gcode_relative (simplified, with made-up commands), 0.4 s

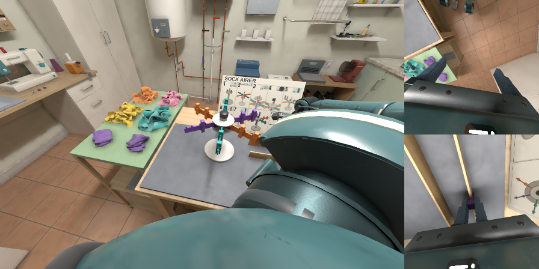R 155 -645 63, 0 -1 -100, 59 -81 1, 15. L 387 228 506, 0 0 -100, 0 100 0, 110. Base. Head -42 44. Camera 90 -55 546, 54 -48 -69, -67 -74 0

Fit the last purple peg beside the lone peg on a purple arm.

T1 G91 G1 X14.1 Y18.3 Z68.8 A0.0 B0.0 C2.0 S0.0
